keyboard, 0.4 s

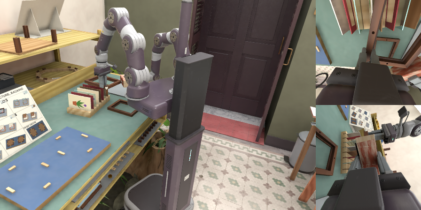R -175 607 1493, -84 1 -54, -1 -100 0, 49. L -306 599 1380, 1 100 -2, 52 1 85, 15. Base. Camera 786, 3 46 89, 100 -6 0

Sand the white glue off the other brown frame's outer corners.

R> a2 r1 w18 e2 x8 L> f1 s2 x15
